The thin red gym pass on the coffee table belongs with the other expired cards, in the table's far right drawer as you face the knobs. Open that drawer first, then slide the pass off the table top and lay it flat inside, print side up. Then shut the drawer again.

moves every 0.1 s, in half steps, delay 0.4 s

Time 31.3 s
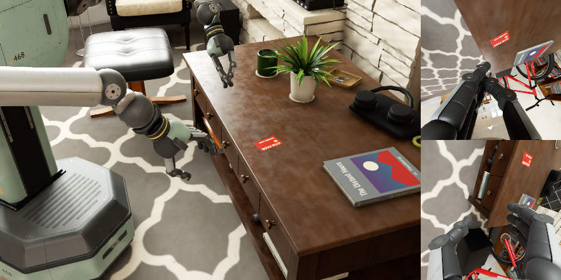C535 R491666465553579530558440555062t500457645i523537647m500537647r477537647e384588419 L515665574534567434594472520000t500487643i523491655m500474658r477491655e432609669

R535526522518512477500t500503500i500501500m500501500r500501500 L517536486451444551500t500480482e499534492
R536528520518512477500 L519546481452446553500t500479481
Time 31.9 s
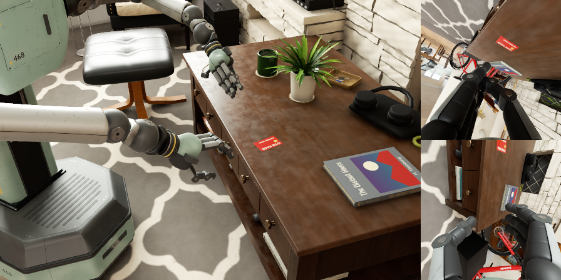C535 R504675472574558533548419534054t500463645i523535647m500535647r477535647e385606419 L520675570548551428556545570000t500486643i523491655m500474658r477491655e427623668

R532524521517514480500e519552532 L551564456468444559500
R527522519513512483500 L551554463474450550500m500509499
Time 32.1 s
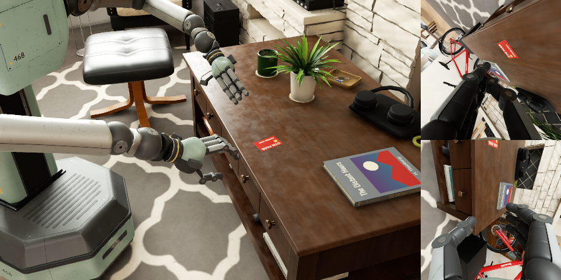C535 R508677474580550532543414526055t500463645i523536647m500536647r477536647e386613421 L524681567551551430530566569000t500487642i523491655m500474658r477491655e429631664

R519516513508508487500 L542538474484460537500
R511508507506504492500 L527520485493474523500
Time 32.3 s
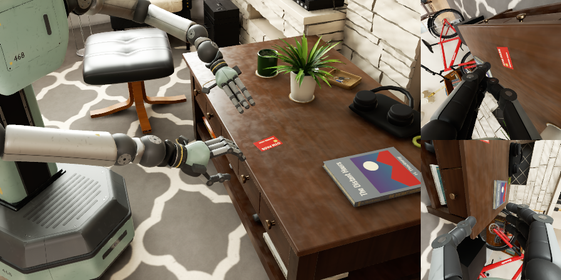C535 R512680477586542530538409518055t500463645i523536647m500536647r477536647e388620424 L529689563553553434500579562000t500487642i523491655m500474658r477491655e431642657

L509506495
L500500500
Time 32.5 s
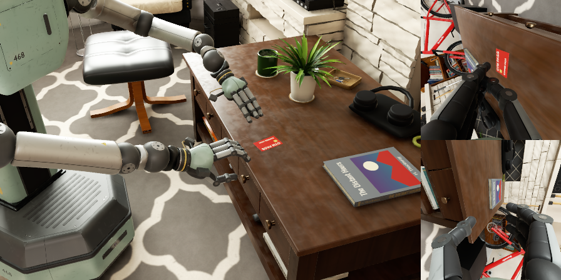C535 R516683478589535528533406512055t500463645i523536647m500536647r477536647e390625427 L535695558555557438472582550000t500487643i523491655m500475658r477491655e434651648

R497500499499500498500 Lt500480483
hold
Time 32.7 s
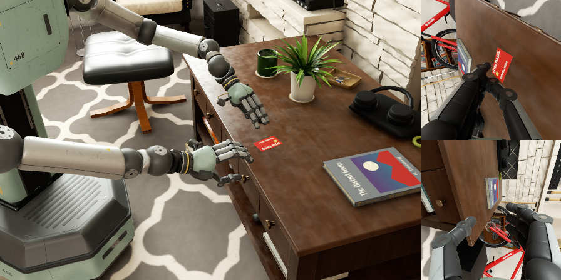C535 R517684479591532527530405510055t500463645i523536647m500536647r477536647e390627428 L538698557555560442461580545000t500487643i523491655m500475658r477491655e436653645

hold
R498502501
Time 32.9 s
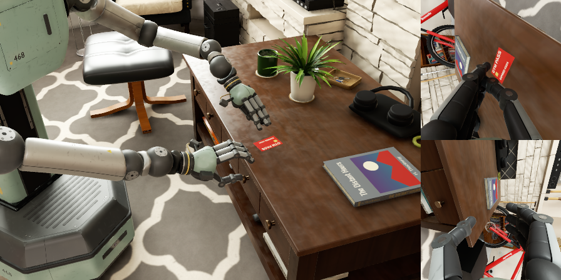C535 R517684479591531527530405509055t500463645i523536647m500536647r477536647e390628429 L538698556555561443458580544000t500487643i523491655m500475658r477491655e437654642

R498504501 Lt500481484
R498508501e502504499 Lt500479481e501510497
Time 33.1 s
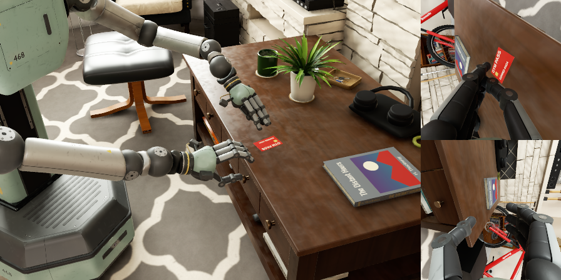C535 R517684479591531527529405509055t500463645i523536647m500536647r477536647e390629429 L538698556555560443458580544000t500487642i523491655m500475658r477491655e437654642

R498512501e502510499 L500500500t500482484e504514499
R498516501e502514499 L498500501498500501500t500481483e505512503
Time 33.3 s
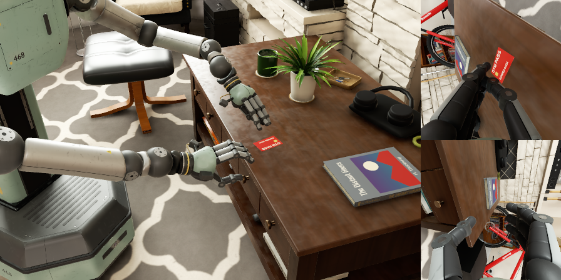C535 R517684479591531527529405509055t500463645i523536647m500536647r477536647e390629429 L538698557555560443458580544000t500487643i523491655m500475658r477491655e437654643

R499518498e502516499 L500496500t500480483e508510504
R497522499e500520500 Lt500481484e507514502
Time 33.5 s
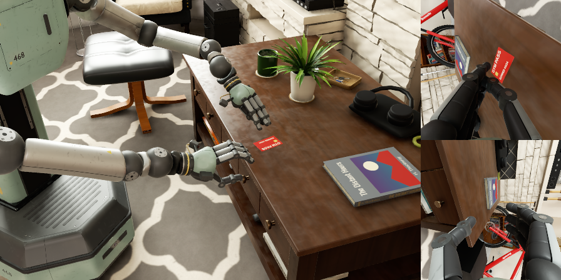C535 R517684479591531527529405509055t500463645i523536647m500536647r477536647e390629429 L538698557555560443458580544000t500487643i523491655m500475658r477491655e437654643

R497526499e500522500 Lt500480483e509516501
R497530499e502526499 Lt500479481e509516503
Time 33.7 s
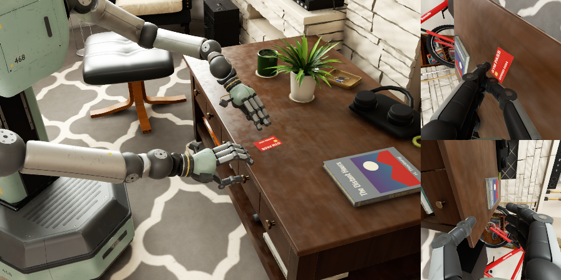C535 R517686480591531527529405509055t500463645i523536647m500536647r477536647e390631429 L539698557555560442458580543000t500487642i523491655m500474658r477491655e437656643

R500534500e502530499 Lt500482484e512520505
R500534500e502532499 Le512520505
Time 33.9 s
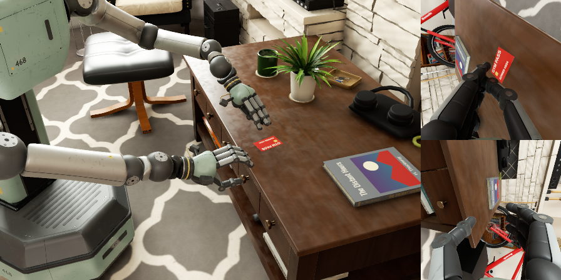C535 R517688479591531527529405509055t500463645i523536647m500536647r477536647e390632429 L539698557555560442458580543000t500487643i523491655m500474658r477491655e437657643

R498536501e500534500 Lt500479481e513522502
R497538499e500536500 Lt500481484e513522502
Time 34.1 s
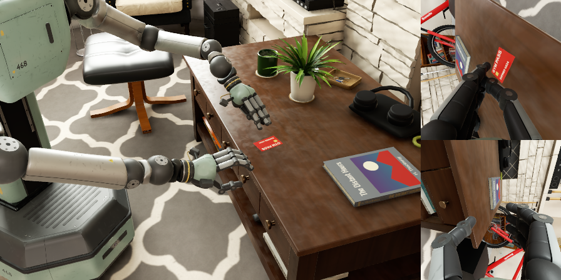C535 R517692479591531527529405509055t500463645i523536647m500536647r477536647e390637429 L539698557555560442458580543000t500486642i523491655m500474658r477491655e438660644

R497542499e500538500 Lt500480483e513524502
R499544498e500540500 Le515524501
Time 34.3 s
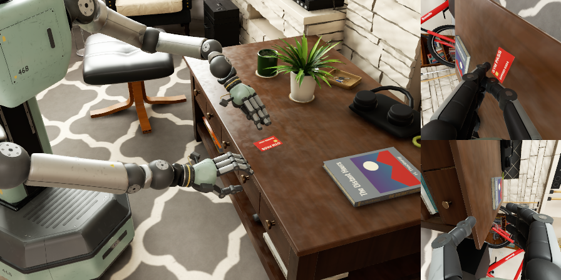C535 R517696479591531527529405509055t500463645i523536647m500536647r477536647e391641429 L539698557555560442458580543000t500487642i523491655m500474658r477491655e439662644

R498544501e502540499 Lt500482484e515524501
R498544501e502542499 Lt500481483e516526499
